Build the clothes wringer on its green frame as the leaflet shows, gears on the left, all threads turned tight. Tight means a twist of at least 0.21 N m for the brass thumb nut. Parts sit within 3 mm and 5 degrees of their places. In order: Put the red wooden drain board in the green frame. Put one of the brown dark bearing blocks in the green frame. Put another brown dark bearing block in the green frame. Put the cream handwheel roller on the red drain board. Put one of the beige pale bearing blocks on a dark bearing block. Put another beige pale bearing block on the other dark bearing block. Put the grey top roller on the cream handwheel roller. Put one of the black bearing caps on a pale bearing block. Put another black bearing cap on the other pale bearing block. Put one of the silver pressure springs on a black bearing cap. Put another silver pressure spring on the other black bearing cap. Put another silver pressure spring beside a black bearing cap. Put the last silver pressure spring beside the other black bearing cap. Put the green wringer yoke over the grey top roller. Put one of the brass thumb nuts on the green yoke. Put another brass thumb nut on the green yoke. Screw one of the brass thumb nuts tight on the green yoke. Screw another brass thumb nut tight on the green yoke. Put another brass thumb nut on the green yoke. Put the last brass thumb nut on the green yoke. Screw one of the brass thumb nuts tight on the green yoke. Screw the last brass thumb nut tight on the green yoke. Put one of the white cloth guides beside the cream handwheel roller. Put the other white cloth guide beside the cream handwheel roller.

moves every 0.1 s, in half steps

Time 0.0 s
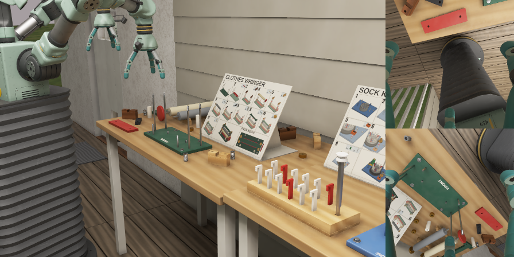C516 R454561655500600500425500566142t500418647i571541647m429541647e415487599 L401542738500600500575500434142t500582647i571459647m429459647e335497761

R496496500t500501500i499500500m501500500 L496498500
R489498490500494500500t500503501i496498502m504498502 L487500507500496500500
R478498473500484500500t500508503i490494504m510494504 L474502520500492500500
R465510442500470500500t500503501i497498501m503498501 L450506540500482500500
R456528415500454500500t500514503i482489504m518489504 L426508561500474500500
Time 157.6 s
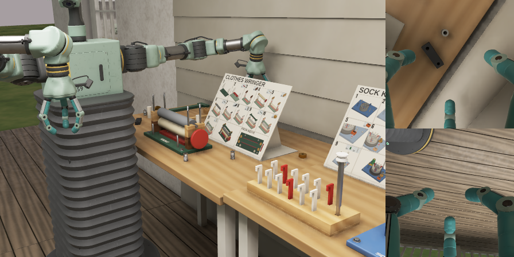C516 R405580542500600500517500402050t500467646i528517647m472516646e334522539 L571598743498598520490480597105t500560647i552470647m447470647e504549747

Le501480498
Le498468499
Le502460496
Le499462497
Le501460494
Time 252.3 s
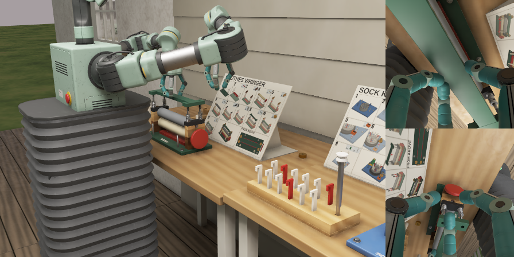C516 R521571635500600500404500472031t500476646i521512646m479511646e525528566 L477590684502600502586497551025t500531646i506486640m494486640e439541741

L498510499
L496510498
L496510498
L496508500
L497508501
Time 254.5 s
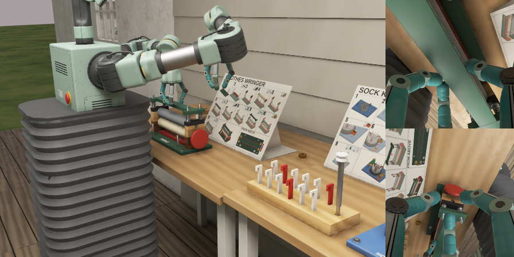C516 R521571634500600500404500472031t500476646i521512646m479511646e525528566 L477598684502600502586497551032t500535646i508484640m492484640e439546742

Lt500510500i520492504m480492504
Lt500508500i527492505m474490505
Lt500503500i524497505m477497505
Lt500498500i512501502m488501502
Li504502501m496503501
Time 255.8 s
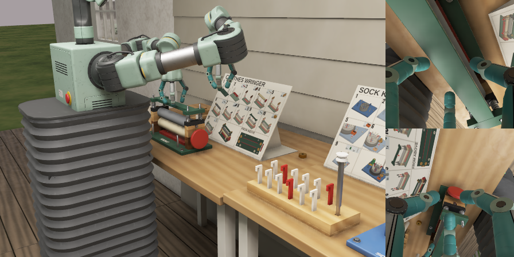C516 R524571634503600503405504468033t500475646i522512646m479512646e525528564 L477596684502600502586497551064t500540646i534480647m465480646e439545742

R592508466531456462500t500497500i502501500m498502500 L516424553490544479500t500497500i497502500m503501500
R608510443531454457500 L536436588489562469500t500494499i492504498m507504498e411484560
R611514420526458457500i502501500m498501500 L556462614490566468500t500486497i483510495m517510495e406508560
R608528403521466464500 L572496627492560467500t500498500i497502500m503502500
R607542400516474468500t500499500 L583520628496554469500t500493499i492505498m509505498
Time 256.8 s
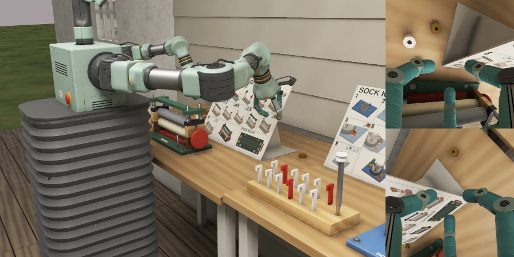C516 R571594610535586537438551440042t500471646i525515646m475514646e513549528 L507600725537591480589460481047t500532647i527484646m473484646e418554755

R596618527505496491500m499501500 L564632546507538470500t500498500i499500500m501501500
R594620537 L553630529506532474500t500495499i495503499m505503499
R588618543503498495500e538554584 L542620519505526478500t500500501i502499501m498499501
R580610545 L530596511505518482500
R568596546500498496500 L520572506502512487500
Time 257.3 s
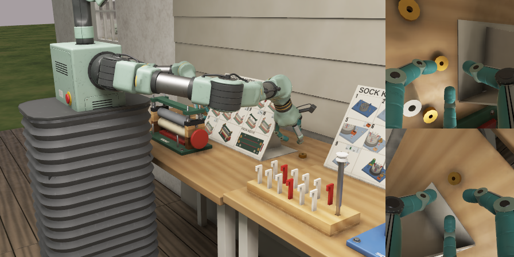C516 R591619617537584539441554439043t500471646i525515646m474515646e519560541 L518625731546585474576447462043t500529647i526485647m474485647e420571751

R553576541 L509540500502506492500t500501500i501499500
R537554533
R519530521 L498502499
hold
hold
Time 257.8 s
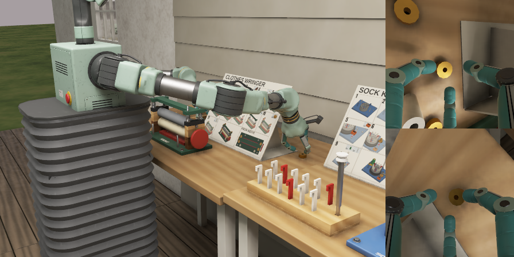C516 R598629622537584539442554439043t500471646i525515646m474515646e523566553 L519629731548584474574445460044t500530647i526485646m474485647e420574750

hold
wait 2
R496496503
R497494505
hold
hold
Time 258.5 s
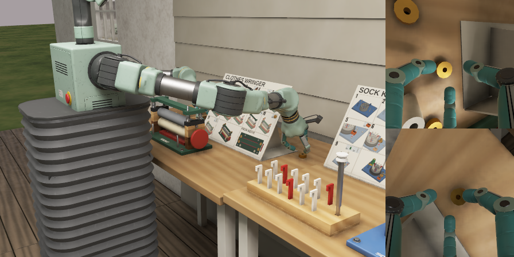C516 R597629623537584539442554439043t500471646i525515646m474515646e523566554 L519629731548584474574445460045t500530647i526485646m474485647e420574750

hold
R505506503 L506504492
R514516507501500498500 L515514488500502500500
R514528507 L518524487
R508532506 L512530490
R502528501 L505528496
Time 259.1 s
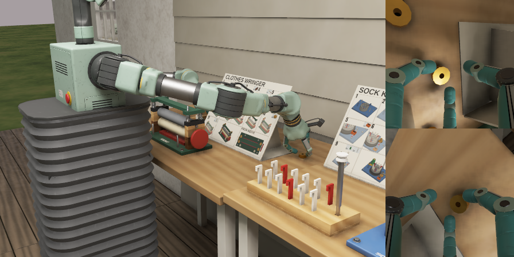C516 R600633624538584539442554439043t500471646i525515646m474515646e523569557 L522632729547584474574446460045t500530647i526485646m474485647e423576748

R497518501 L499522497
hold
R497502501
hold
Rt500504500i497499500m503499500 Lt500496500i497502500m504501500
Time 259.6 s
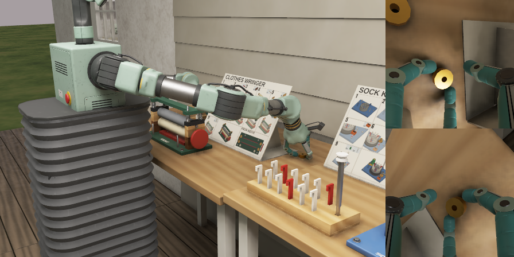C516 R600635624538584539442555439042t500471646i525514646m474514646e523570558 L522635729548584474573445460044t500530647i526485646m474486647e423578747

R497500501t500511500i491495500m510495500 Lt500488500i490505500m511505500
L498500499i490505500
Rt500503499i496498499m504499499 Lt500497499i496502499m504502499
Rt500499499i496499498m503500498 Lt500499498i495502497m505502497
Rm503500498
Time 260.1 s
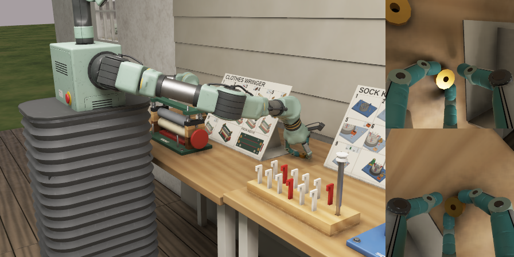C516 R600636624538584539442555439029t500479646i521510646m479510646e523570558 L522636729548584474574446460029t500521646i521489646m480490647e423578747

Rt500500499
hold
hold
hold
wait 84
R495474497 L496478500
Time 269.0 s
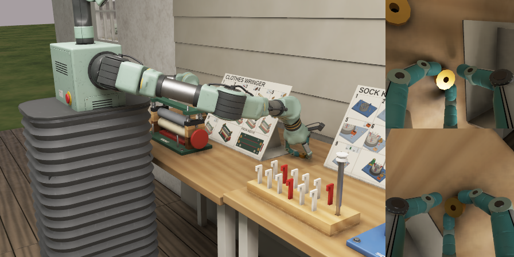C516 R600636624538584539442555439029t500479645i521510646m479510646e523570558 L522635729548584474574446460028t500520645i520489646m480490646e423578747

R489452495 L493454501502504501500
R472420481500502500500 L482418504505514503500
R449400467 L471390508511530505500
R431378456500504500500 L458366512514544507500
R416368453499504502500 L449350512513552509500
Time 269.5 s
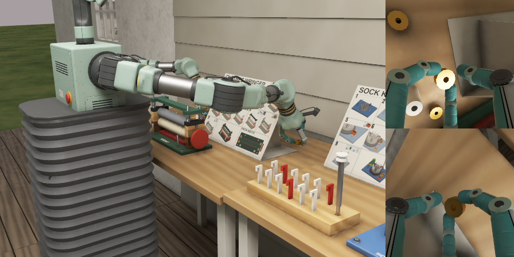C516 R593618618539584539441555440029t500479645i521510646m479510646e521562547 L518617730540587471567451444027t500520645i520490646m480490646e423567751

R409362454499506502500 L443346511513560509500
R404360460499506502500 L436346507512566511500
R400362467499506502500 L422356498511574510500
R394364475499508502500 L408368487506580510500
R386370489499510502500 L388390469502584510500
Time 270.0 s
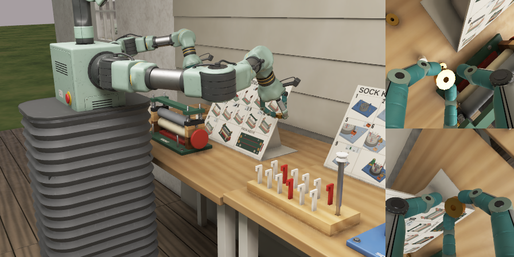C516 R573590611540584536438554443029t500479645i521510646m479510646e514550530 L502587730518591464534460415027t500520645i520490646m480490646e421544753

R380376506499514502500 L373412458498586508500
R373394534498518504500 L360440449492588507500
R370416561498522504500e528450550 L357466445488590505500
R375452596498524504500e548452590 L364502451482588504500
R384482618499528502500e561454628 L381530460480580503500
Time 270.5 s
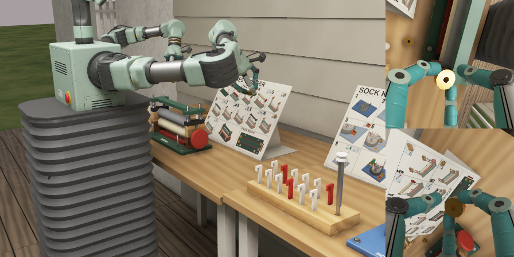C516 R547572621544584530430554453029t500479645i521510646m479510646e515540533 L474578719490589456479455413027t500520645i520490646m480490646e411534757

R391508631497532501500 L409546471480564503500
R391520631498536499500 L438544482483546503500
R381530619500534500500 L465528489488526501500
R372536605501530498500
R373542590501524498500e509474684
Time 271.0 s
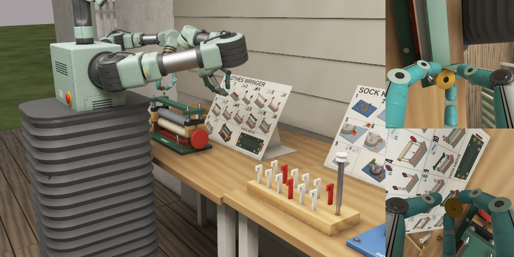C516 R527577644550585519422553469029t500479645i521510646m479510646e526532569 L463585717477585452458447426027t500520645i520490646m480490646e407539759

R386542579501518498500e491468671
R412536563501512498500e484470633
R437528544500508500500e481482598
R465516525
R484506510502502501500
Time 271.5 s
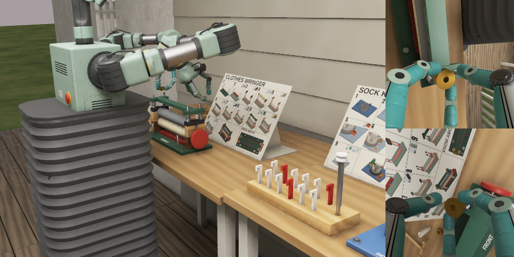C516 R508585658553584514420555476029t500479645i521510646m479510646e524527597 L463585717477585452458447426027t500520645i520490646m480490646e407539759

hold
hold
hold
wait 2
R499498497
R500498496 L500498496
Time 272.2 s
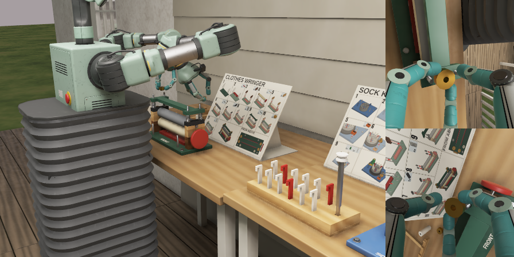C516 R508585658552584515420555477029t500479645i521510646m479510646e524527597 L463585716477585452458447426027t500520645i520490646m480490646e407539759

R501500494
hold
hold
hold
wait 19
R496498498 L501500503
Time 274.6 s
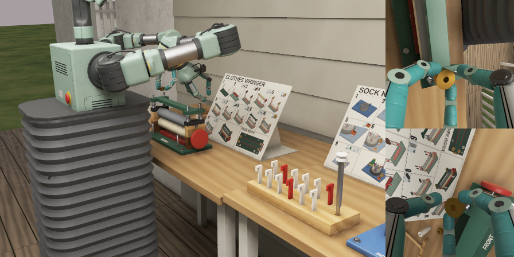C516 R509585657552584515420555477029t500479645i521510646m479510646e524527597 L463585716477585452458447426027t500520645i520490646m480490646e407539758

R492500498 L502502505
R489502499 L504502509502502501500
R487504498 L504502509
R488504496 L504502509
R488504496 L504504509
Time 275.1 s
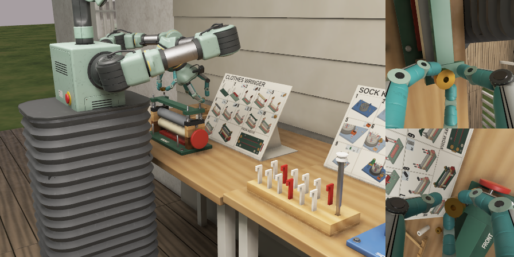C516 R507586657553584515420555477029t500479645i521510646m479510646e524527598 L464586719476585453458447426027t500520645i520490646m480490646e408538758

R488502496e499500506 L504504509
R490502497e497494505 L503504508
R495502497e497490501 L502504505
R497506496e497492501 L500504500
R499508497e500502500 L499508497
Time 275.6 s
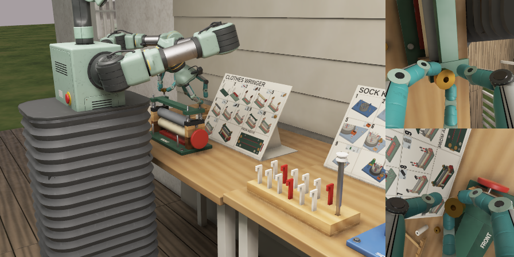C516 R506588657553584515420555477029t500479645i521510646m479510646e523526600 L465588720476585453458447426027t500520645i520490646m480490646e409539758

R499510497 L499510497
R499512497 L499512497
hold
hold
L497498496
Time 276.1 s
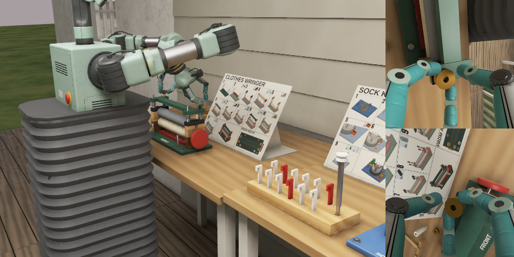C516 R506590657552584515420555477029t500479645i521510646m479511646e523527600 L465590720476585453458447426027t500520645i520490646m480490646e409540758

hold
hold
hold
hold
hold
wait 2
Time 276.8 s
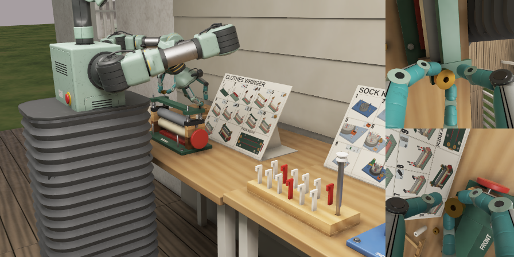C516 R506590657552584515420555477029t500479645i521510646m479511646e523527600 L465590720476585453458447426027t500520645i520490646m480490646e409540758

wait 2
R499500497 L499498497
R499508497t500508497i487494494m514494494 L499508497t500492497i486507494m514506493
R497516496t500513494i480491489m520490489 L499516497500498500500t500487494i480510489m521510489
R497516496t500506497i487494493m514494493 L499516497t500494497i486506493m514506493
Rt500491503i499503500m502502500 Lt500510502i498498499m501497499
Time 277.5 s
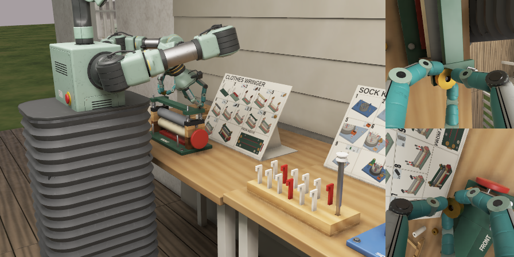C516 R505592657552584515420555477019t500489640i519505644m481507644e523529600 L465592720477585453458447426018t500510641i520493644m481495644e409541758

Rt500481506i507508502m493508502 Lt500520506i506493502m492492502
Rt500483505i508509503m492508503 Lt500519505i507492502m491491502
Ri508509502m493507502 Lt500510503i507492502m492491502
Ri503504501m497503501 Li504496501m497496501
Li501499500
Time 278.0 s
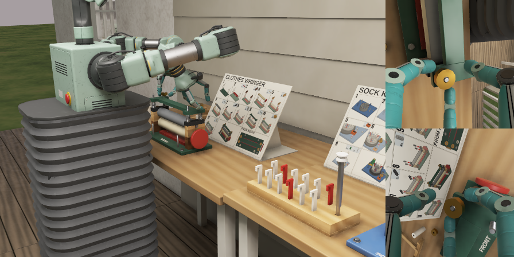C516 R506592657552584515420555477047t500469647i528516647m473516647e523529600 L465593720477585453459447426047t500531647i527484647m473484647e409542758

R499498497501500503500 L499496497503500499500
R501496498497500514500 L499494497515500492500
R501494498492500529500 L500492496528500485500
R501492498487500543500 L498492495539500482500
R499494497487500547500 L498494495542500479500
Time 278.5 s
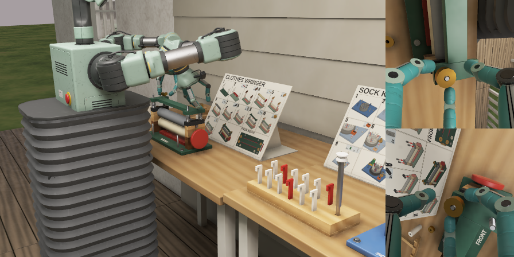C516 R506592657544589513415546475047t500469647i527516647m473516647e525532596 L465592720481590461456456421047t500531647i527484647m473484647e407540759

R501498498486500549500 L497498496544500480500
R501500498487500547500 L499500497545500478500
R503500499487500547500 L497500496542500479500
R500500500488494546500 L499500497541494481500
R501500498488464532500 L497498496531456489500
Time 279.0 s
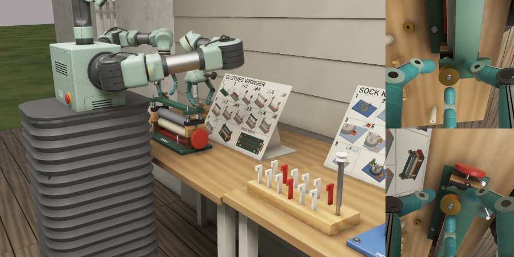C516 R505593657511599503405512472047t500469647i527516647m473516647e527538591 L465593721495599491452489413047t500531647i527484647m473484647e405535759

R498500499492428516500 L499498497516410495500
R499498497498400504500 L499498497505374498500e504530505
R498498499500392500500 L498498499501366498500
R498498499500410500500 L496498498500388500500
R498498499500432500500 L497498496500418500500
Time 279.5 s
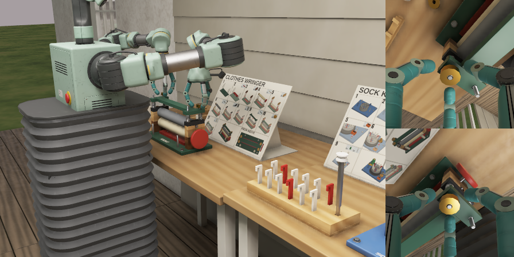C516 R505593657500600500438500422047t500469647i527516647m473516647e527535590 L465593721500600500526500403047t500531647i527484647m473484647e406539759

R499498497500452500500 L499498497500440500500
R499496497500460500500 L499498497500450500500
R499498497500462500500 L499496497500452500500
R498498499500462500500 L499496497500454500500
R498498499500462500500 L498498499500454500500
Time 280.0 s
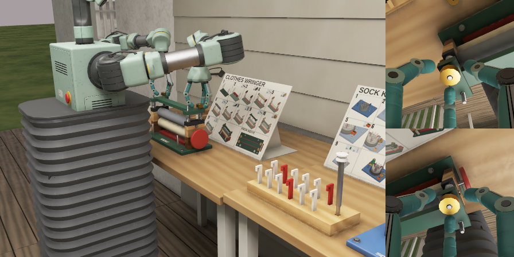C516 R505593657500600500466500406047t500469647i527516647m473516647e526533590 L465593721500600500561500421047t500531647i527484647m473484647e407541759

R499498497503462499500 L499498497500454500500
R499498497502464501500 L499498497501454498500
R497498496500464500500 L499496497501452498500
R497496496500464500500 L497498496500454500500
R498496499500458500500 L498498499500448500500
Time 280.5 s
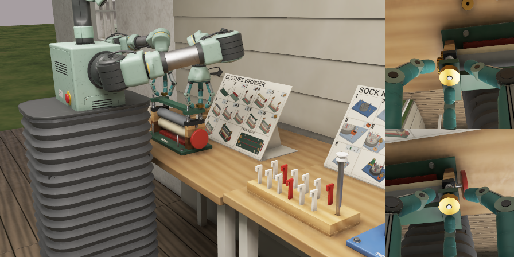C516 R505593657500600500492500400047t500469647i527516647m473516647e526531590 L466593721500600500584500446047t500531647i527484647m473484647e407543759

R498496499500438500500 L498498499500424500500
R498498499500414500500 L498498499500394500500
R499498497500396500500 L499496497500370500500
R499498497502392501500 L497498496500364500500
R499498497502410501500 L499496497500388500500
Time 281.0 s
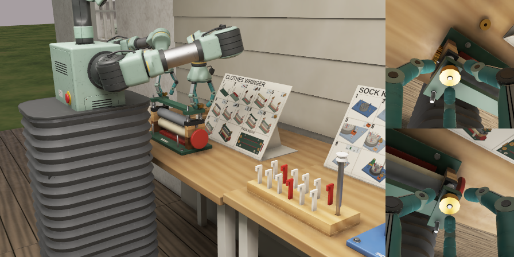C516 R505593657500600500549500413047t500469647i527516647m473516647e525528590 L465593721500600500599500516047t500531647i527484647m473484647e408547759

R499498497500434500500 L499498497500418500500
R499498497501452498500e498496504 L499496497500442500500e508520497
R499498497501460498500 L499498497502450501500
R498498499500462500500 L499498497502452501500
R499498497500458500500 L499498497502448501500
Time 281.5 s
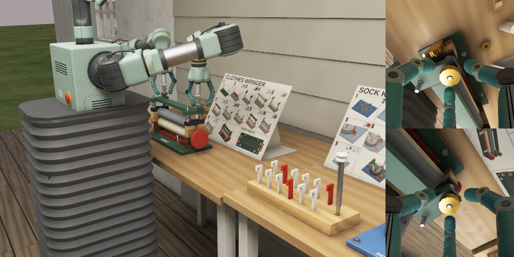C516 R505593657500600500579500439047t500469647i527516647m473516647e525526590 L465593721500600500579500561047t500531647i527484647m473484647e409551759

R498496499500438500500 L499498497500424500500
R497498496500414500500 L498498499501394498500
R497496496500396500500 L498498499501370498500e503512499
R499498497500388500500 L496498498501360498500e500504500
R498498499500386500500 L499496497500358500500e505498498
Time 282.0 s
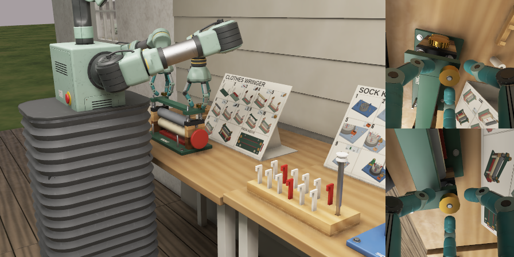C516 R505593657500600500600500494047t500469647i527516647m473516647e524524590 L465593721500600500517500598047t500531647i527484647m473484647e409554758

R498498499500386500500 L499496497500358500500e503500499
R498500499500386500500 L499498497500358500500e503500499
R499498497500386500500 L499500497501358498500
R499502497500386500500 L498502499501358498500e500508500
R499504497500392500500t500505500i496498500m504497500 L499504497500364500500t500494499i496502500m504502500
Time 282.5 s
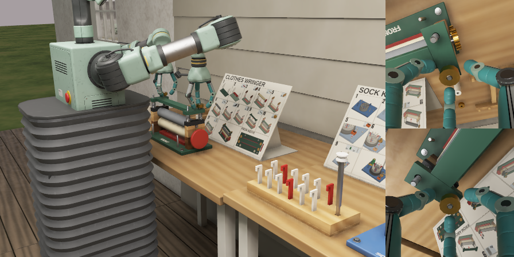C516 R505593657500600500572500569047t500469647i527516647m473516647e523520591 L465593721500600500425500566047t500531647i527484647m473484647e410555758

R498502499500422500500t500512500i489494500m511493500 L498502499500402500500t500487499i490506500m510506500
R498500499500458500500t500509500i492495500m508495500 Li490506500m510506500
Rt500509497i488493495m513493495 Lt500496499i495503498m505503498
Rt500503500i497498500m504498500 Lt500487494i483510491m517510491
R499498497t500507497i492495496m508495496 Lt500480489i475514484m524514484
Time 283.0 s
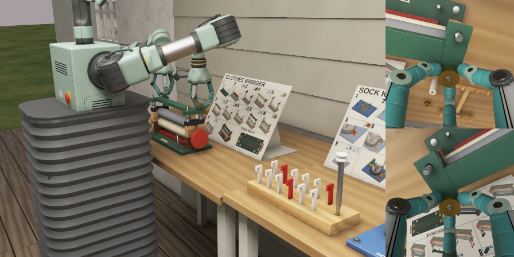C516 R505594657500600500545500590025t500479646i518511646m483510646e523520591 L465594721500600500404500529026t500521646i519489646m482489646e410556758

Rt500514494i484490492m516491492 L499496497500500500500t500476487i471517480m528516481
Rt500519490i477487486m522487486 Lt500475485i469517477m529516478
R499498497502502501500t500517492i479488488m520488488 L499496497500502500500m529516479
R499496497502514501500 L500496496500516500500t500476486i470517478
R499496497500530500500 L500496496500530500500
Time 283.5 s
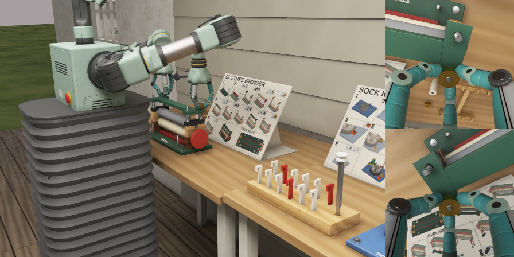C516 R505594657500600500546500589023t500481646i518509646m484509646e523520590 L465594721500600500405500531022t500518645i517490645m484492645e410556758

R499496497500542500500 L500496496500542500500
R499496497500548500500 L499496497500546500500t500479489i475517482m527512483
R499496497500548500500 L499496497500548500500t500476486i472519479m531512479
R499496497500552500500 L499496497500552500500t500477487i473519480m530512480
R499496497500578500500t500517492i478489488m520487488 L499496497500578500500t500482490i478516485m525509485
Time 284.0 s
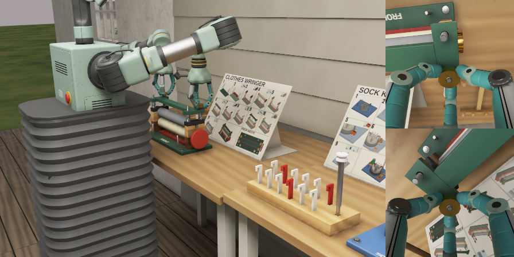C516 R505594657500600500572500569023t500481646i518509646m484510646e523521591 L465594721500600500419500559021t500518645i516489645m483492645e409554758

R499496497500608500500 L499496497500608500500m525509486
R499496497500632500500i477489487m521487487 L497496496500632500500i478516485
R499496497500640500500 L497496496500642500500t500481490
R499496497500644500500t500519490i476488485m523486485 L497496496500644500500t500478488i474518481m528512482
R499496497501644498500 L497496496500644500500t500476486i471520477m531514478
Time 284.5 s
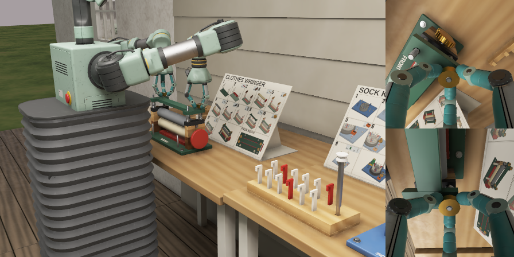C516 R505594657500600500599500489023t500481646i517509646m484509646e524524590 L466594721500600500494500600022t500518645i517490645m483492645e408547759

R499496497500644500500i477488486 L497496496500642500500t500473483i468522473m534515474
R499496497500644500500 L497496496500642500500i469521474m534515475
R499496497500644500500 L496494498500644500500
R499496497500644500500e507532499 L496494498502644501500t500474484
R499496497501644498500 L496494498502644501500
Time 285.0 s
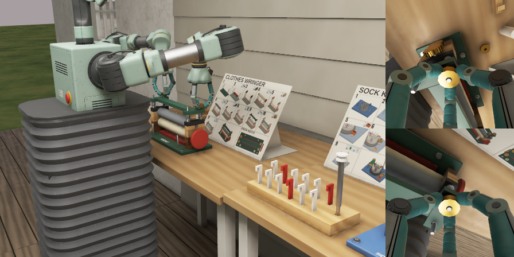C516 R505594657500600500541500409022t500481646i517509646m483509646e525529590 L466594721500600500583500556021t500518645i517490645m484492645e407541759

R499496497500644500500 L496496498502644501500
R499496497498644499500 L496496500500644500500
R499496497498644499500 L496494500500644500500
R498496499498644499500 L497494501500642500500
R498496499500644500500 L497494501500642500500t500473483i468522473m534513475
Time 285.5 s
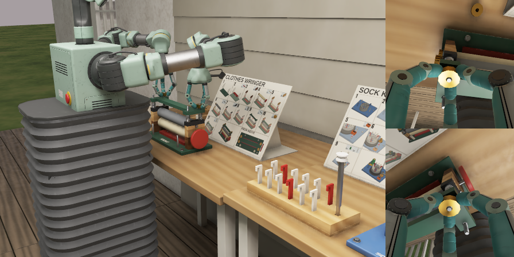C516 R505594657500600500443500418022t500481646i517509646m483509646e527535590 L466594721500600500590500457021t500518645i517490645m484492645e406535758

R498496499500644500500 L497494501500642500500
R499496497500644500500 L497494501500644500500
R498496499500644500500i476489486m524485485e503542508 L499494502502644501500
R498496499500644500500 L500494500500644500500
R498496499500642500500 L500494500500644500500
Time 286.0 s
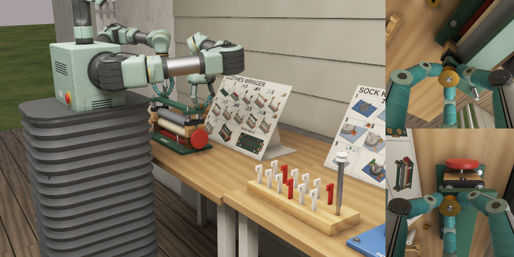C516 R505594657500600500400500497022t500481646i517510646m483509646e527543591 L465594721500600500520500402021t500518645i518491645m485491644e406530758

R498496499500642500500 L500494500500644500500
R498496499498642499500 L500494500501644498500
R498496499500644500500 L501494498500644500500
R498496499500644500500 L501494498500644500500
R499496497500636500500 L501494498500636500500
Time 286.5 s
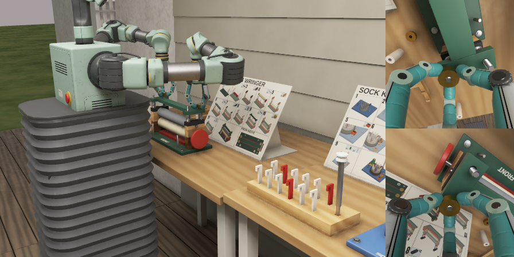C516 R505594657500600500455500590022t500481646i517510646m483509646e527551592 L465594721500600500419500441021t500518645i518491645m485491644e405526757

R499496497500598500500 L501494498500598500500
hold
R499496497500518500500t500518491i477489486m523485485 L500494496500518500500i467520473m532515476
hold
hold
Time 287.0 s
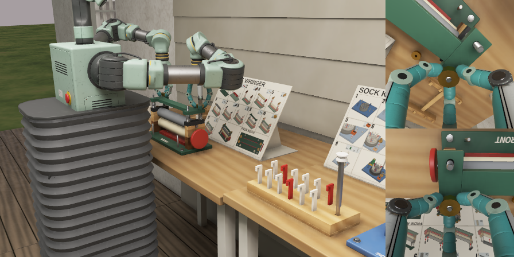C516 R505594657500600500497500600022t500481646i517510646m483509646e527554593 L465594721500600500402500480021t500518645i518491645m485491645e405525756

hold
Rt500509496i488494494m512492494 Lt500486493i481512489m518508490
Rt500501500i499500500m501500500 Lt500499500i499500500m501500500
Rt500499500i501501500m499501500 Lt500501500i501500500m499499500
Rt500498500i502501500m498501500 Lt500502500i502499500m498499500
Rt500497499i503501499m497501499 Lt500503499i503499499m498498499
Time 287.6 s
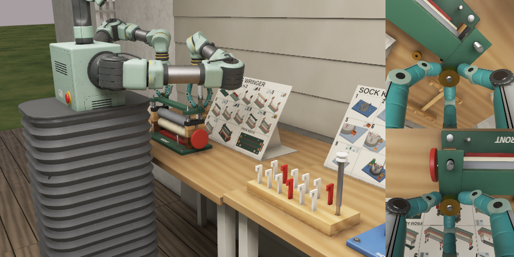C516 R505594657500600500497500600028t500478646i519511647m481510647e527554593 L465594721500600500402500480027t500521646i520489646m482490645e405524756

Rt500494500i505503500m494503500 Lt500505500i504498500m496497500
Ri505503500 Lt500506501i504497501m494496501
Rm496503500 Lm495497501
Rt500498500 Li502498501
hold
R498496499500474500500 L498496499500474500500t500501500
